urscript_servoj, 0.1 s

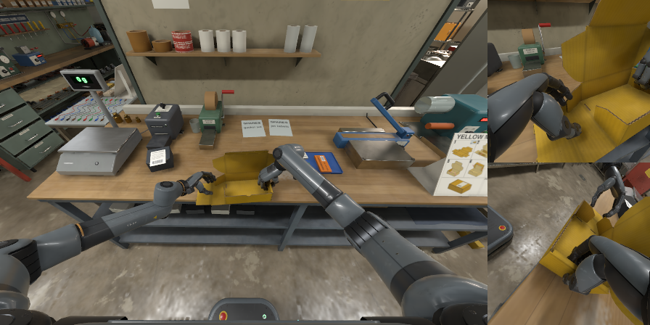R joints 38 25 -34 73 65 -79 -64, 588 -121 895, 4 -16 -99, -6 99 -16, 4, tips 15 40 121, 25 59 122, 6 61 121, -14 62 119. L joints 27 60 -65 89 -25 -2 129, 577 155 914, 12 -58 -80, -98 3 -18, 49, tips 16 -15 124, 27 -81 124, 6 -79 125, -15 -79 121. Torso joints 779. Base. Head 0 46. Camera 119 4 1536, 70 0 -71, 0 -100 0
servoj([0.6554, 0.4439, -0.5874, 1.2798, 1.1384, -1.3732, -1.1219]) # right
rq_move(245) # right
set_thumb([0.015, 0.040, 0.121]) # right
set_index([0.025, 0.059, 0.122]) # right
set_middle([0.006, 0.061, 0.121]) # right
set_ring([-0.014, 0.062, 0.119]) # right
servoj([0.4670, 1.0411, -1.1259, 1.5515, -0.4286, -0.0364, 2.2462]) # left
rq_move(125) # left
set_thumb([0.016, -0.015, 0.124]) # left
set_index([0.027, -0.081, 0.124]) # left
set_middle([0.006, -0.079, 0.125]) # left
set_ring([-0.015, -0.079, 0.121]) # left
set_torso([0.779])
set_base([0.000, 0.000, 0.0000])
set_head([0.0012, 0.7996])

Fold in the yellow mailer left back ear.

servoj([0.6641, 0.4267, -0.5995, 1.2299, 1.1409, -1.3590, -1.1415]) # right
rq_move(254) # right
set_thumb([0.022, 0.071, 0.104]) # right
set_index([0.023, 0.042, 0.116]) # right
set_middle([0.006, 0.058, 0.120]) # right
set_ring([-0.014, 0.060, 0.119]) # right
servoj([0.5156, 0.9911, -1.2349, 1.5780, -0.4087, -0.1464, 2.2650]) # left
rq_move(132) # left
set_index([0.026, -0.076, 0.125]) # left
set_ring([-0.016, -0.080, 0.121]) # left
set_torso([0.777])
set_base([0.000, 0.000, -0.0056])
